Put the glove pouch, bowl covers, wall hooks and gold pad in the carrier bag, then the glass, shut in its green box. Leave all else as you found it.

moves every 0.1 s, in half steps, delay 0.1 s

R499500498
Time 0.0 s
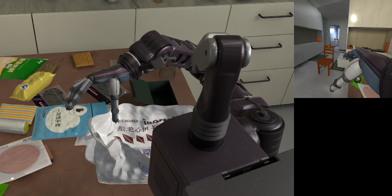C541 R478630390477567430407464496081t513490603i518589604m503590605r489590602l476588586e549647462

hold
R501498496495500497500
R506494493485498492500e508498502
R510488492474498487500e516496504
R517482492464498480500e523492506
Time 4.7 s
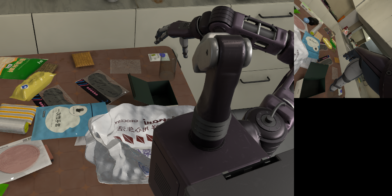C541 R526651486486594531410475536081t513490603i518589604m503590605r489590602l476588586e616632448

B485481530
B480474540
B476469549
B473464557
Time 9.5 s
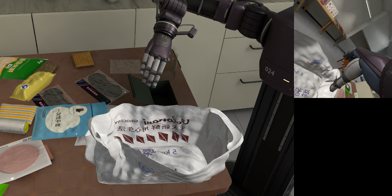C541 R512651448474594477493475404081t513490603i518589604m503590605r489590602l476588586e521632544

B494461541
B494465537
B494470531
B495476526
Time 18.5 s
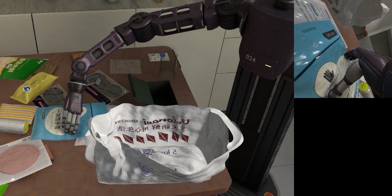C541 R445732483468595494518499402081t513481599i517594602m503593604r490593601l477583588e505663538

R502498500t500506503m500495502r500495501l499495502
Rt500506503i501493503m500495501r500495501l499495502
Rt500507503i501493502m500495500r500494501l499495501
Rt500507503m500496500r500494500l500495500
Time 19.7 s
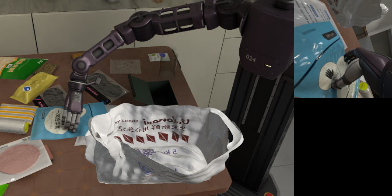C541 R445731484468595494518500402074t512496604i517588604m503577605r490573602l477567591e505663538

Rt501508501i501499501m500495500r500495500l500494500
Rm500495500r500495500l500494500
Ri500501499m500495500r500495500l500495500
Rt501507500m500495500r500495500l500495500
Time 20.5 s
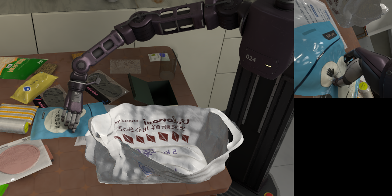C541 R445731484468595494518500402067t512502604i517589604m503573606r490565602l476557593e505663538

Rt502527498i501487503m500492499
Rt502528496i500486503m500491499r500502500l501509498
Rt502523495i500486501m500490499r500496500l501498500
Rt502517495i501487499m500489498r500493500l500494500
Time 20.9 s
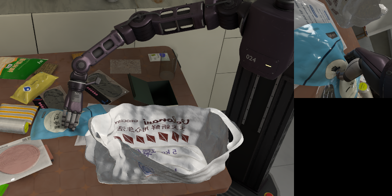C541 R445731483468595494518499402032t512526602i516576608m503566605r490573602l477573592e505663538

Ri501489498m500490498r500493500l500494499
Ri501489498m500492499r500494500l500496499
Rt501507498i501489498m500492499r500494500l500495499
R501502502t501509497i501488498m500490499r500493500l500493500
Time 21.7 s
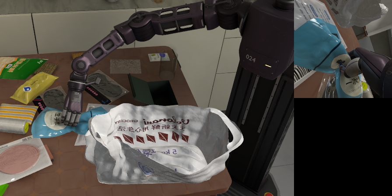C541 R444731484468595494518500402001t514541599i517558604m503551605r490556602l477557592e505663538

R502502500t501510496r500496500l500496500
Rt501510495i500493499m501491497r500497500l500497500
Rm500491497l500498500
Rt501511495r500498500l500498500
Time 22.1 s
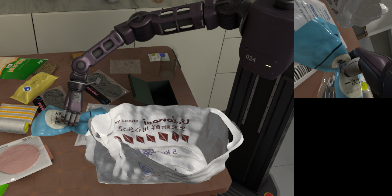C541 R445731483468595494518500402000t515542599i517557604m504549605r490551602l477553592e505663538

Ri500492498m500490497l500498500
Rt501512495r500498500l500498500
Rt501512494i500491498m501490496l500498500
R500498500t501513493m501490495r500498500l500498500
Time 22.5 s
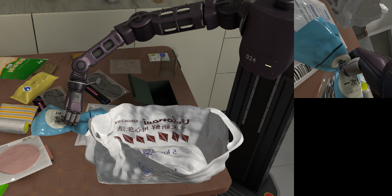C541 R445731483468595494518500402000t515542600i517556604m503548606r490549602l477551592e505663538

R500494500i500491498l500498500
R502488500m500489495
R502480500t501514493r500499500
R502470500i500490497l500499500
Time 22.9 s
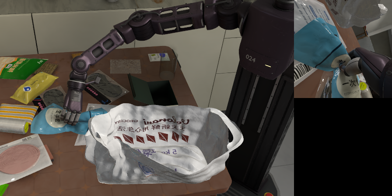C541 R444729484468595494518500402000t516542600i517556605m503547606r490548602l477550592e505661539

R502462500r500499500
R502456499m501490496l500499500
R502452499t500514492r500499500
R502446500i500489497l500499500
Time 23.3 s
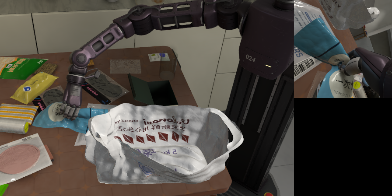C541 R444721483468594494518500402000t517542601i517556605m502545606r490547602l477548592e504657542

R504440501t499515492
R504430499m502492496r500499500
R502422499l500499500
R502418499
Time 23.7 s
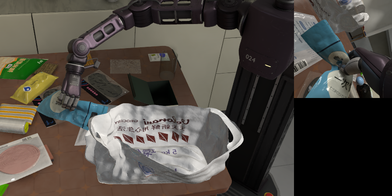C541 R444709484468595494518500402000t519543601i516556605m504542605r490546602l477548592e504651546

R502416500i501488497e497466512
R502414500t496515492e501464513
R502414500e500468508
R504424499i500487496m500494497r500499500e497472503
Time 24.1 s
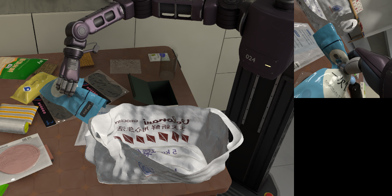C541 R444692484468594494518500402000t522544600i517557605m504541604r490546602l477547592e504644549

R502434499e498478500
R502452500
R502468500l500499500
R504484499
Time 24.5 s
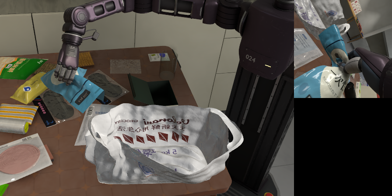C541 R444682484468595494518500402000t523546600i516557605m504539604r490545602l477547592e504641549

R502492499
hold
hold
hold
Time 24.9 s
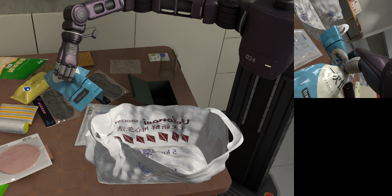C541 R444682484468595494518500402000t524546599i515557605m504538603r490545602l477546592e504641549

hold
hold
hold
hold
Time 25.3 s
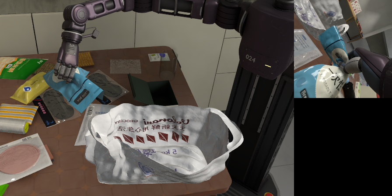C541 R444682484468595494518500402000t523546600i516557605m504537603r490545602l477546592e504641549

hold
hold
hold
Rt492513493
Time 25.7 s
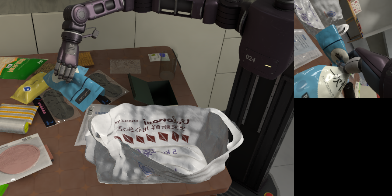C541 R444682484468595494518500402000t524546600i516556605m504537603r490545602l477546592e504641549

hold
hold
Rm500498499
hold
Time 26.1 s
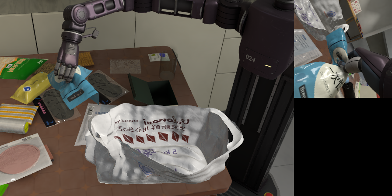C541 R444682484468595494518500402000t526549598i515555605m504536602r490545602l477546592e504641549

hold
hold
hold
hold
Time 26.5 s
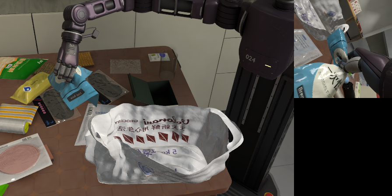C541 R444682484468595494518500402000t526550598i515556605m504536602r490545602l477546592e504641549

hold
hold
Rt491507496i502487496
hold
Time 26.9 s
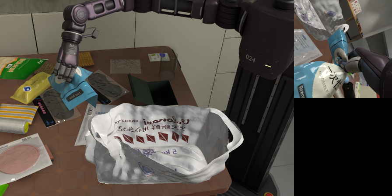C541 R444682484468595494518500402000t526551597i515557605m504536602r490545602l477546592e504641549

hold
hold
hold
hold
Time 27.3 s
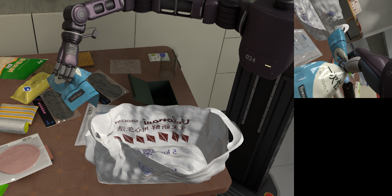C541 R444682484468595494518500402000t526552596i515558605m504536602r490545602l477546592e504641549

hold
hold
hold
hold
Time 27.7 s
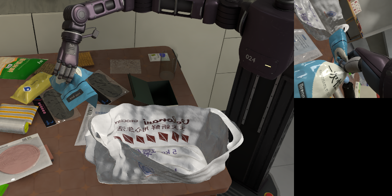C541 R444682484468595494518500402000t526552596i515558605m504536602r490545602l477546592e504641549

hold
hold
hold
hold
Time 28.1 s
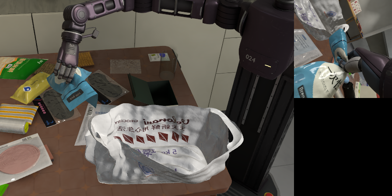C541 R444682484468595494518500402000t526552596i515558605m504536602r490545602l477546592e504641549

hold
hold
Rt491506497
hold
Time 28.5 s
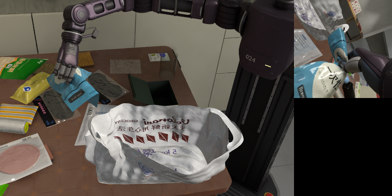C541 R444682484468595494518500402000t525552596i515558605m504536602r490545602l477546592e504641549

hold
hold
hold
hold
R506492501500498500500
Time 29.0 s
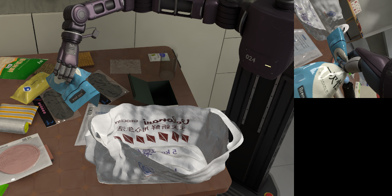C541 R444682484468595494518500402000t525551597i515558605m504536602r490545602l477546592e504641549

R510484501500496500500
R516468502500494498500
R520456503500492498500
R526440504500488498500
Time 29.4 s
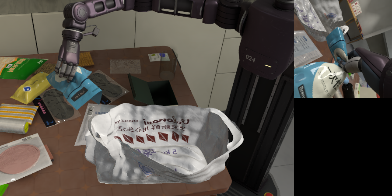C541 R446678484469595494521500402000t525551597i515558605m504536602r490545602l477546592e504639550

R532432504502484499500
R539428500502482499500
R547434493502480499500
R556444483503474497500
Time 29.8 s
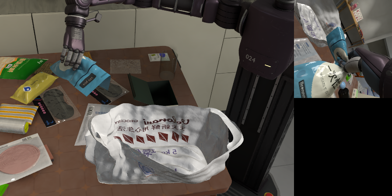C541 R452665484470595491531501405000t526551597i515558605m504536602r490545602l477546592e504636551

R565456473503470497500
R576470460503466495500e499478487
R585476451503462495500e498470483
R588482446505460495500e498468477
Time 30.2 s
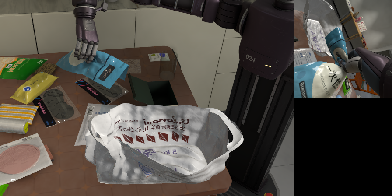C541 R465658478475596487551502414000t526551597i515558605m504536602r490545602l477546592e504632549

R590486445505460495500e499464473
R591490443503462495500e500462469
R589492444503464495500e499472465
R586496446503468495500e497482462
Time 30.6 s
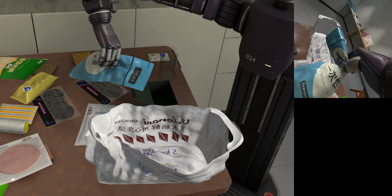C541 R482655467481597485571503430000t526551597i515558605m504536602r490545602l477546592e504625543

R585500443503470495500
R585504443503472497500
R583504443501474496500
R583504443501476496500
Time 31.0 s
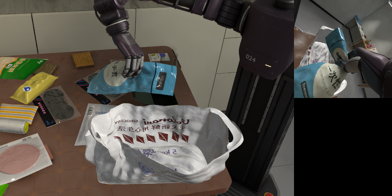C541 R499655456487598484584502446000t526551597i515557605m504536602r490545602l477546592e503623533

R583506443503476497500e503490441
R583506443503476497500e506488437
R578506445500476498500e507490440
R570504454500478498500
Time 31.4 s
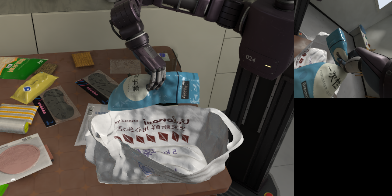C541 R514657444492598484592501460000t526551597i515557605m504536602r490545602l477546592e504622521

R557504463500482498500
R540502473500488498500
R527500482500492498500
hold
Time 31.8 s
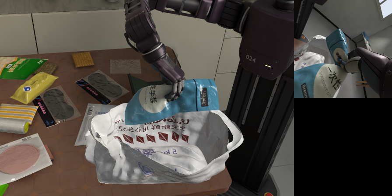C541 R524658437495598483596500471000t526552597i515557605m504536602r490545602l477546592e505622513

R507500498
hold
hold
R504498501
